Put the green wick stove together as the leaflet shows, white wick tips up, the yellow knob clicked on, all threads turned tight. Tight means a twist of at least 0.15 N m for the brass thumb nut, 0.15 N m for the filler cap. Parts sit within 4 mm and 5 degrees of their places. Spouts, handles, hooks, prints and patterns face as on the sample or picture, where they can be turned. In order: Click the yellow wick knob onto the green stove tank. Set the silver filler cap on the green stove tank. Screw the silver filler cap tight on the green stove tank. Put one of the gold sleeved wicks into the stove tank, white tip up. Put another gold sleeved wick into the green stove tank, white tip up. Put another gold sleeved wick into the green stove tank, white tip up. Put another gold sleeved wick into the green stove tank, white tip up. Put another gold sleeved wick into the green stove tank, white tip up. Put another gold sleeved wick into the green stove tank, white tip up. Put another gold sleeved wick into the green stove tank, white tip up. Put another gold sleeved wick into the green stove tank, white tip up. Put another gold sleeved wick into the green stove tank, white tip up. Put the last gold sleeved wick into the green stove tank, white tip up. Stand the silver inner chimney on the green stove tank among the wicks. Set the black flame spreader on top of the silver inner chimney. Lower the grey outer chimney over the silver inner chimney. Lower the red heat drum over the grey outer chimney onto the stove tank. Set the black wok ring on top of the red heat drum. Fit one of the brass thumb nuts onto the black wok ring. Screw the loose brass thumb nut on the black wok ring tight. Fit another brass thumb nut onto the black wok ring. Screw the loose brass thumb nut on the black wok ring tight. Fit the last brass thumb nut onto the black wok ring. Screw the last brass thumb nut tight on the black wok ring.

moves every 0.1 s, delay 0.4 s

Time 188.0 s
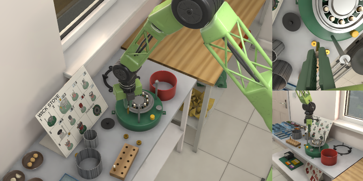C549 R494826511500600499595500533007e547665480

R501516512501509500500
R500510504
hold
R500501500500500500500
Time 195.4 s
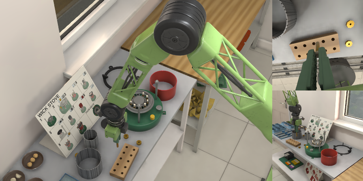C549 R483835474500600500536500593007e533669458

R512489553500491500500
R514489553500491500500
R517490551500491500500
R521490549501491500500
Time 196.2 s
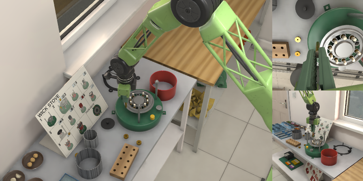C549 R492826519500600499510501599007e547667485

R507518511500495500500
R501513502501497500500
hold
hold
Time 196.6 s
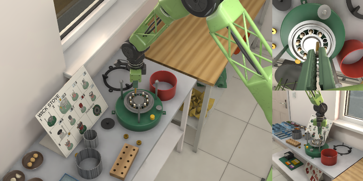C549 R503826538500600500496500600007e555668497

hold
R500504500
R500509500
R500516500
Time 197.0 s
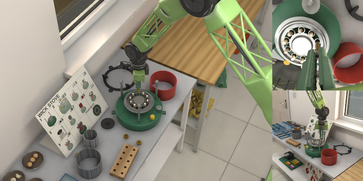C549 R504831541500600500491500600007e554672500

R500521500
R500522500
R500520500
R500516500
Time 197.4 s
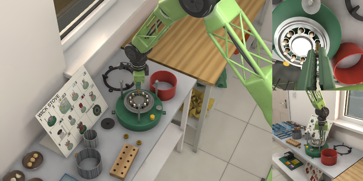C549 R504833541500600500491500600007e553673501

R500511500
R500506500
hold
hold
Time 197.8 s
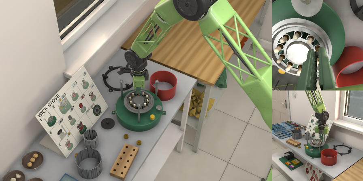C549 R504841541500600500491500600007e550678504

R500502500500500500508
R500501500
hold
R500498500
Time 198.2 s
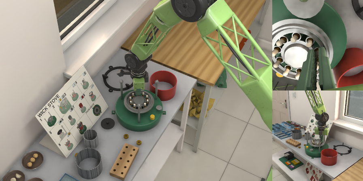C549 R504843541500600500491500600007e549680504

R500490500500501500500
R499480498500502500540
R494472488500505500540
R489471475500507500540
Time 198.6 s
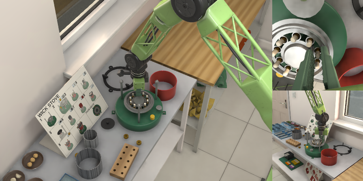C549 R504843541500600500491500600015e549680505

R483483463500508500540
R478497457500508500530
R472506456500508500500
R468506458500508500500
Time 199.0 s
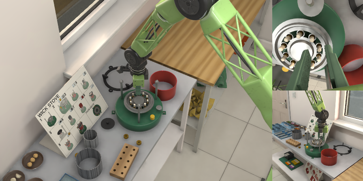C549 R504836539500600500495500600035e551674501

R464507462499507500500
R461509465499507500500
R459508467500507500500
R458507468500507500500
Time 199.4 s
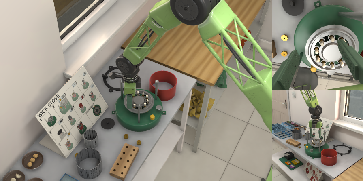C549 R495832522500600500506500600079e546671488

R457508469500507500500
R458509469500507501500
R459511470500508501500
R464514473500507500500
